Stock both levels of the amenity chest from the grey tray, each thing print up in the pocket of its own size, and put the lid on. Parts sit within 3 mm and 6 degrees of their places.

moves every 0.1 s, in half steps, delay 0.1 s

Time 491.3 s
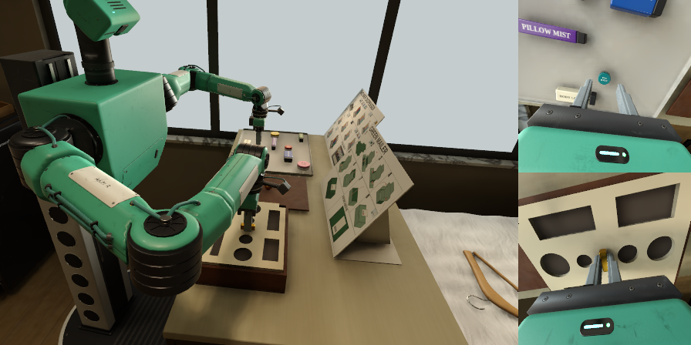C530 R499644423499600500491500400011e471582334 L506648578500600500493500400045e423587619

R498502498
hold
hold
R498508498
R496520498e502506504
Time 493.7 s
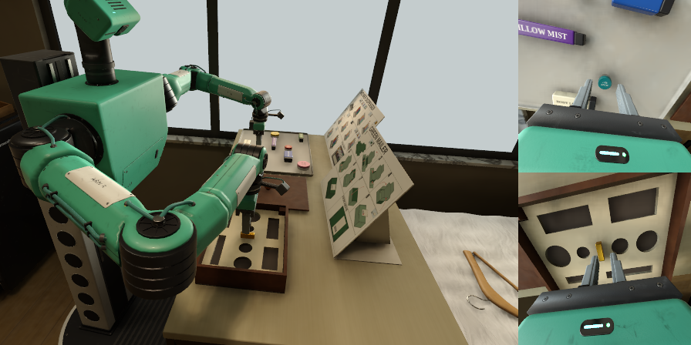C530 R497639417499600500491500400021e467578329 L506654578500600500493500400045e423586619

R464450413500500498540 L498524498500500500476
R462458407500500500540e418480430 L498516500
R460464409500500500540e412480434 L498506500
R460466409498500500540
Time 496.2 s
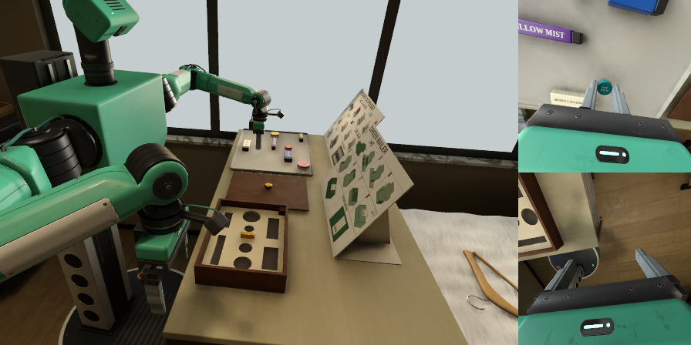C530 R468612346500600500491500400110e392576296 L506648573500600500493500400025e427585618

L494474398
L495484394
L493488394
L493490394
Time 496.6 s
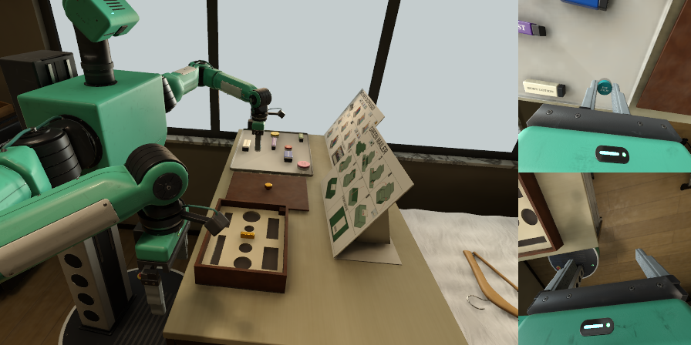C530 R468612346499600500491500400110e392576296 L505643551500600500493500400025e442578616

L493490394e593460466
L493492392e599452458
L493492394500502498500e601454448
L493492394e599460442
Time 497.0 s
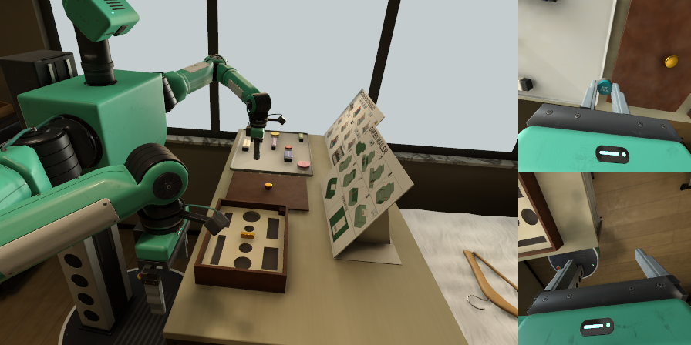C530 R468612346500600500491500400110e392576296 L504642530500600500493500400025e458571610

L493490394e598466432
L493492394e596468424
L493492394e592468416
L496492396e586470408
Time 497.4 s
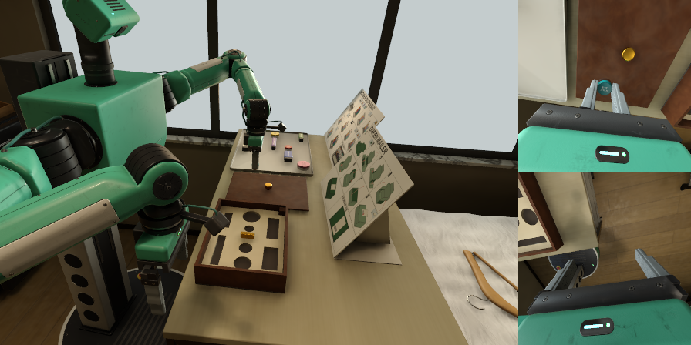C530 R468612346500600500491500400110e392576296 L503640505500600500492500400025e484562590

L496492394e580476402
L493492394e572478400
L493490394
L496490396
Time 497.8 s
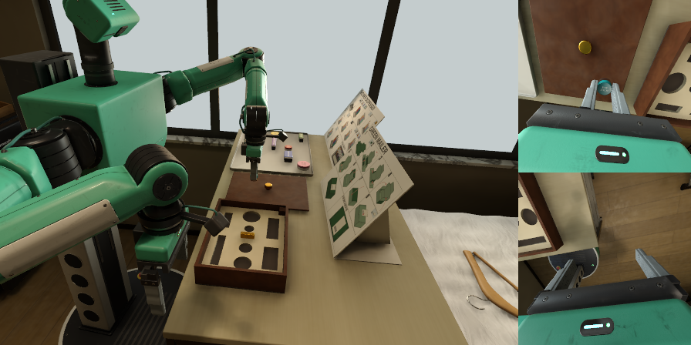C530 R468612346500600500491500400110e392576296 L502639482500600500492500400025e499557568

L496492396
L494492396e541490391
L493492394
L495494394
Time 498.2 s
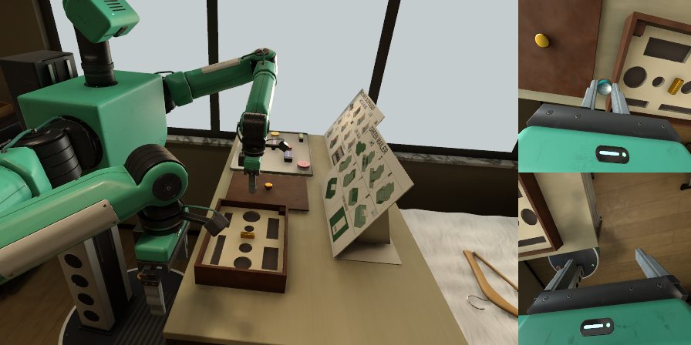C530 R468612346500600500491500400110e392576296 L501637459500600500492500400025e509555545

L494498398498502498500
L494502408
L496504424
L497508448
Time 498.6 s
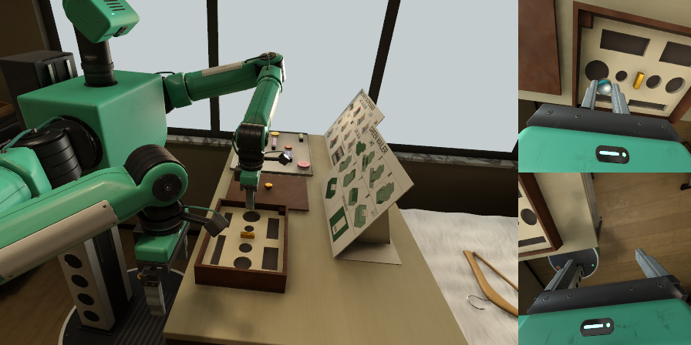C530 R468612346500600500491500400110e392576296 L500637437500600500491500400025e512556524

L497512470
L500510488
hold
hold
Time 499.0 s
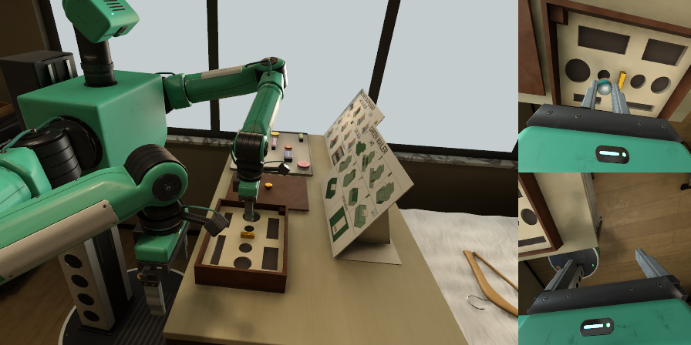C530 R468612346500600500491500400110e392576296 L500640431500600500491500400025e513558520

hold
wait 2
L498498506
hold
hold
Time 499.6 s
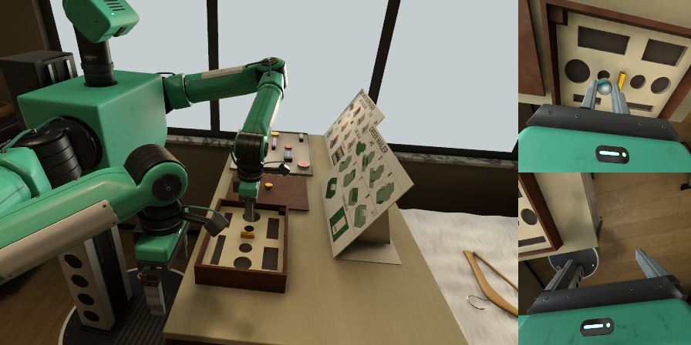C530 R468612346500600500491500400110e392576296 L500640431500600500491500400025e513558520

hold
L500524502e502508492
L500546504500500502500
L500546502
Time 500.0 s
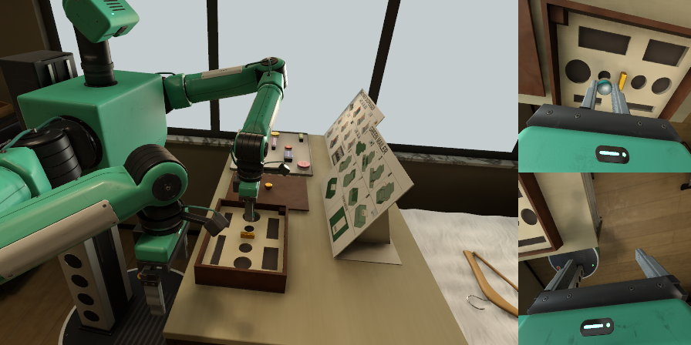C530 R468612346500600500491500400110e392576296 L500643432500600500491500400025e513559520

L500532502
L498520502
L498514502
hold
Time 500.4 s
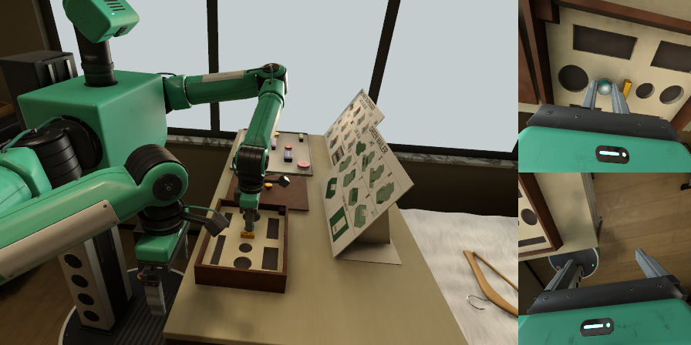C530 R468612346500600500491500400110e392576296 L500650432499600500491500400025e514563519

hold
hold
L498498502498500500510
L498498502498500500505
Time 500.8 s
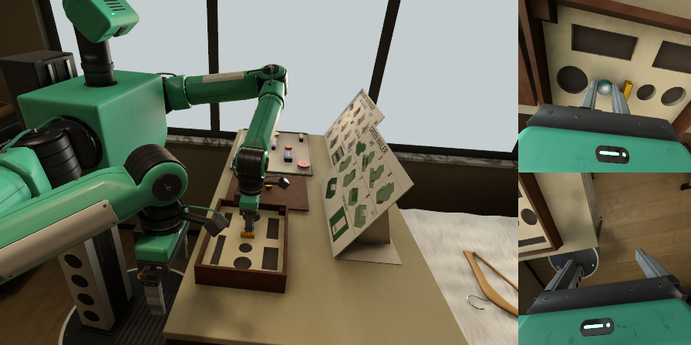C530 R468612346500600500491500400110e392576296 L500650432499600499491499400032e514563519

L498498502500500500500
hold
hold
hold
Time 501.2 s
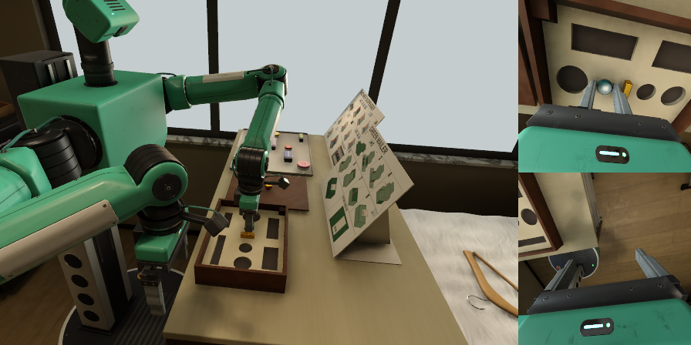C530 R468612346500600500491500400110e392576296 L500650431499600499491499400030e514563519

L498474504
L500450510
L509446542
L518458580
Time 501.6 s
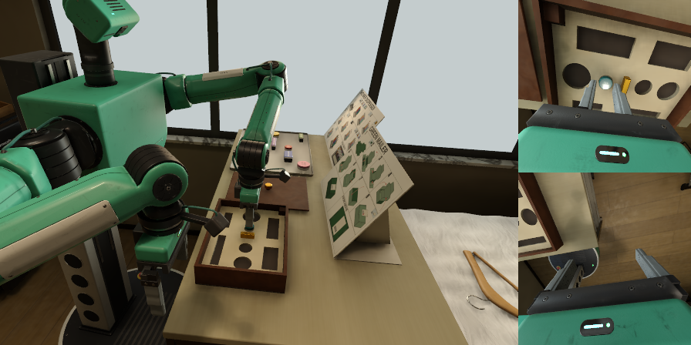C530 R468612346500600501491501400110e392576296 L501643435499600499491499400030e513559524

L524474603
L525488607500500500523e480494604
L525496607e474496603
L525500607e468502603
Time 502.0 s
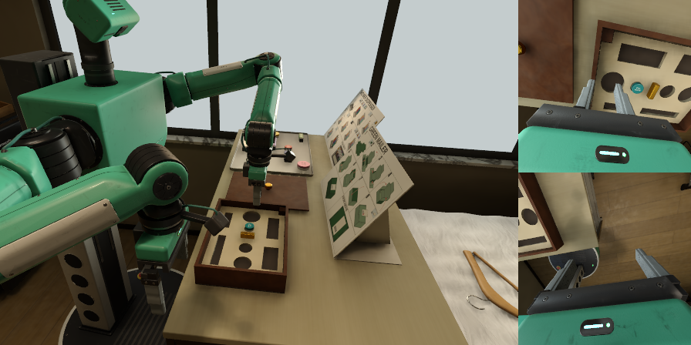C530 R468612346500600500491500400110e392576296 L507639457500600499491499400053e509557547

L527502607e462506605
L527502607500498500500
L527502609
L525502609
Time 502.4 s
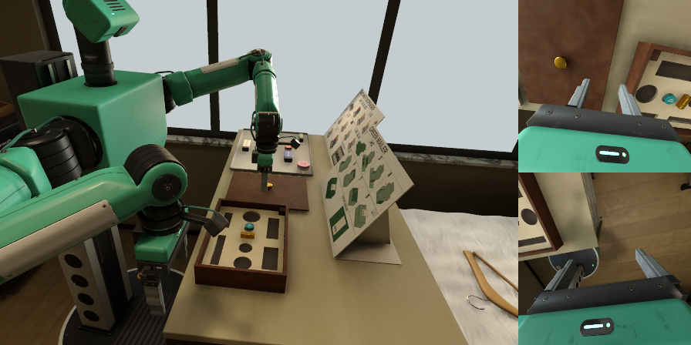C530 R468612346500600501491501400110e392576296 L513640480500600499492499400053e499559569

L525502609502500500500e444512585
L527502607e440510581
L527502605e440516573
L527504607e436518572
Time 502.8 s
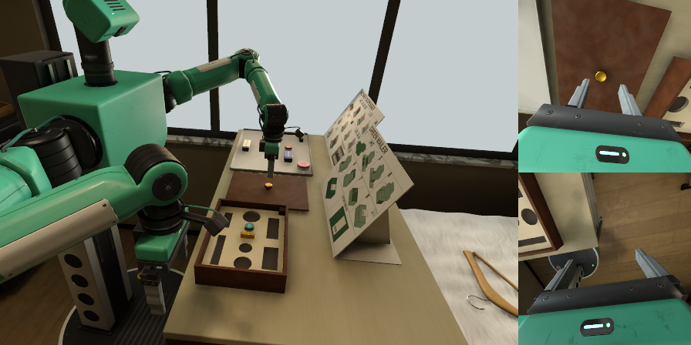C530 R468612346500600501491500400110e392576296 L519641503500600499491499400053e486562588

L527502609
L527502607
L525502607
L525502605
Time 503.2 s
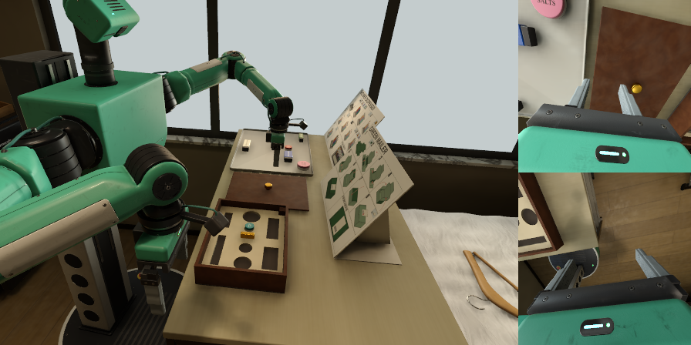C530 R468612346500600500491500400110e392576296 L525642526500600499492499400053e472567601

L527502607
L527502605e453514529
L527502605500498500500e459510523
L527502605e460510521
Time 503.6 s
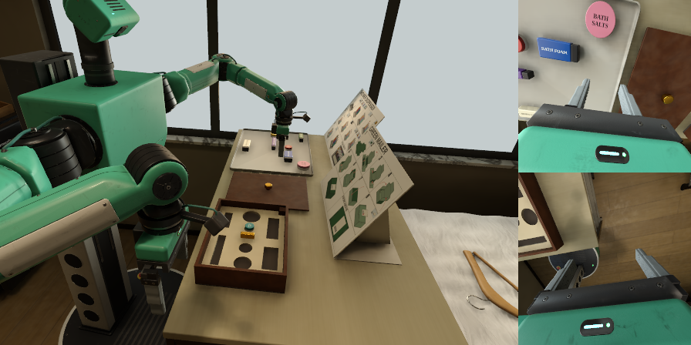C530 R468612346500600500491500400110e392576296 L531642549500600499492499400053e460571608

L527502607
L527502605
L527504605
L524506603
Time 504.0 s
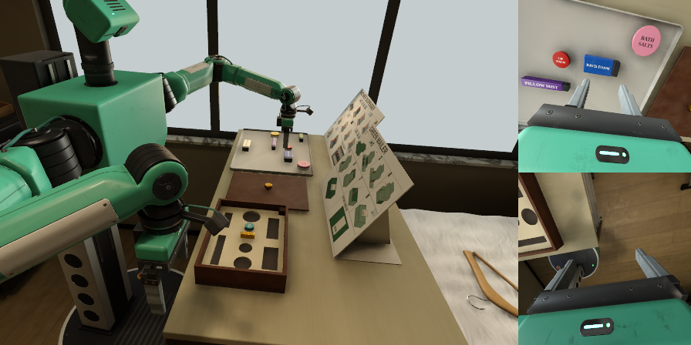C530 R468612346500600500491500400110e392576296 L537643572500600499492499400053e453574612

L522508594
L518512580
L513516554
L507516530
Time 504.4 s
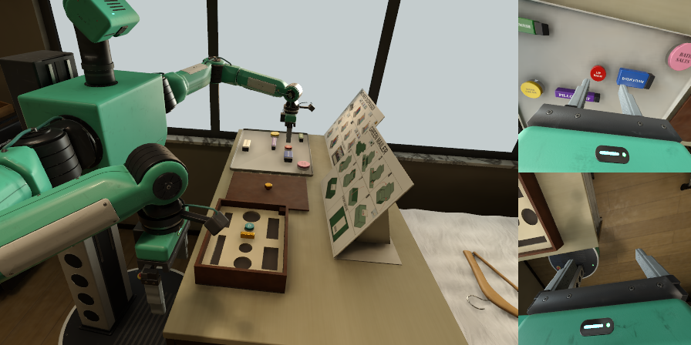C530 R468612346500600500491500400110e392576296 L541646589500600499492499400053e452576612

L502508514
hold
hold
L498498498
hold
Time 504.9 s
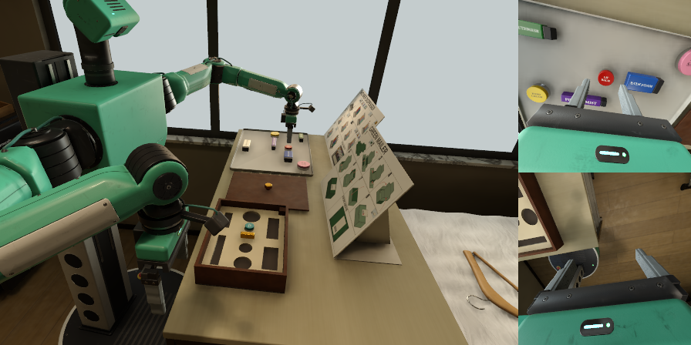C530 R468612346500600500491500400110e392576296 L542648591500600499492499400053e452576612

hold
L498498498
L498498496
hold
hold
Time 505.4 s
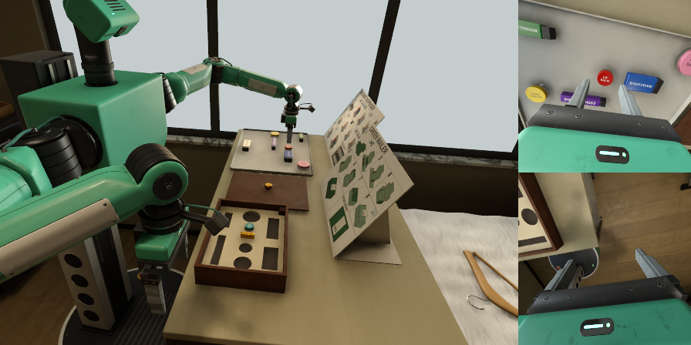C530 R468612346500600500491500400110e392576296 L542648590500600500492500400053e452576612

hold
L498510498
L500524498
L500532498
L498532500e512494494
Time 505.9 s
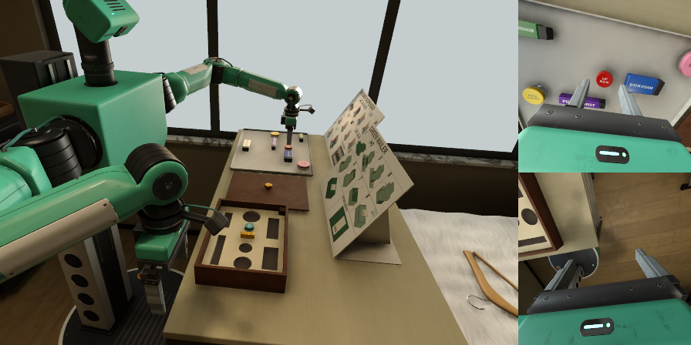C530 R468612346500600500491500400110e392576296 L542651590500600500492500400053e454576612

L498528500e510496496
L498524500e510500496
L496516498
hold
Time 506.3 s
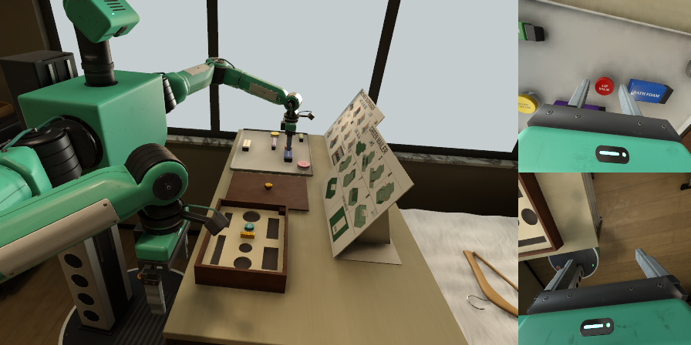C530 R468612346500600500491500400110e392576296 L542658590500600500492500400053e455576611

L498498500
L498498500500500500476
hold
hold
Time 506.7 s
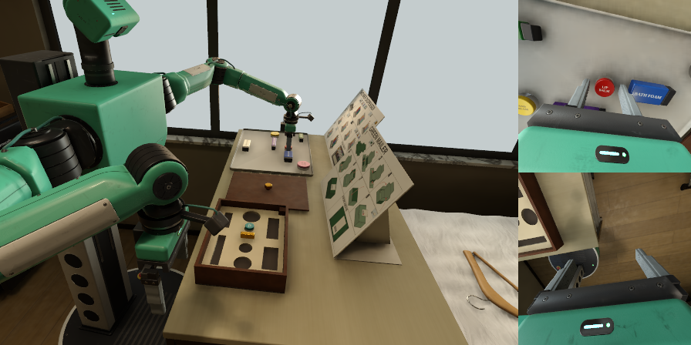C530 R468612346500600500491500400110e392576296 L542658590500600500492500400035e455576611

hold
hold
L500498500500500500494
hold
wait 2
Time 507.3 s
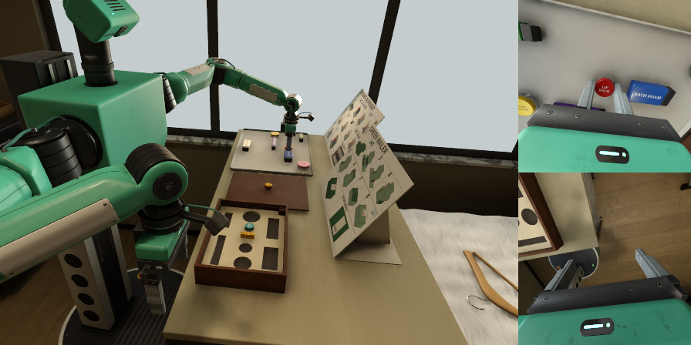C530 R468612346500600500491500400110e392576296 L542658590500600499492499400033e455576611

L496474500
L496448494
L489436464
L480438434
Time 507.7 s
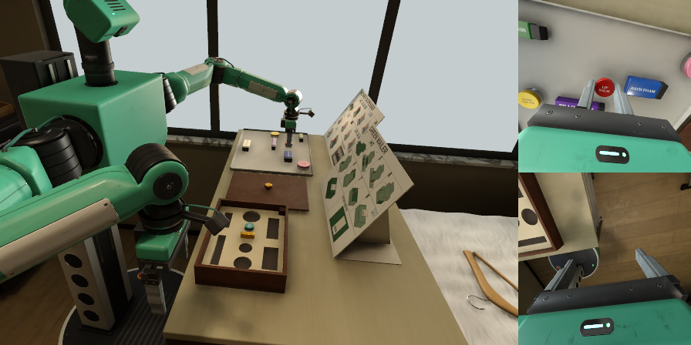C530 R468612346500600500491500400110e392576296 L541650587500600499492499400033e453575612

L476454411
L474470399500500500500
L471484393
L471490395e530482485
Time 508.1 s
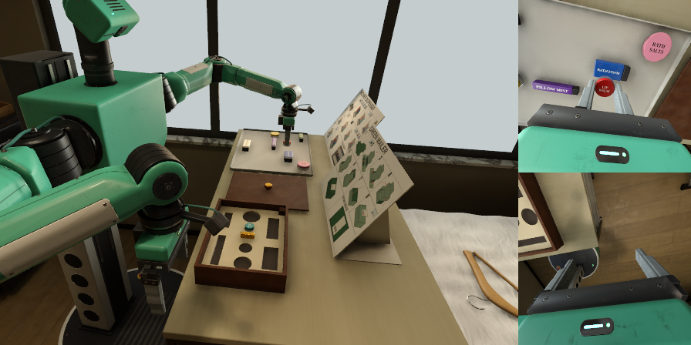C530 R468612346499600500491500400110e392576296 L536643566500600500493500400033e455574611

L473492395
L473492395
L471496395
L471494395
